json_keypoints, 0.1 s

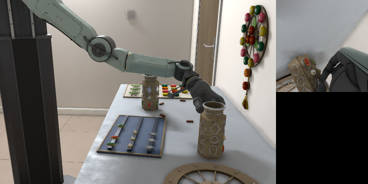R 716 430 104, 76 -64 -13, 48 68 -55, 3, tips 22 40 128, 24 70 131, 8 54 76, -13 52 68. Camera 1261 -188 431, -82 50 -29, 52 85 1
{"arm": {"points": [625.0, 507.1, 120.1, 710.2, 422.4, 110.6, 721.2, 437.9, 98.1], "thumb": [21.8, 40.0, 128.2], "index": [24.3, 70.2, 131.5], "middle": [8.5, 53.6, 76.0], "ring": [-13.5, 51.5, 67.6]}}

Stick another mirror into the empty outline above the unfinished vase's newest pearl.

{"arm": {"points": [629.9, 504.1, 119.9, 715.6, 420.1, 109.8, 725.3, 433.7, 98.8], "thumb": [22.4, 46.0, 125.2], "index": [25.3, 64.6, 128.6], "middle": [8.4, 53.6, 75.9], "ring": [-13.4, 50.7, 68.1]}}
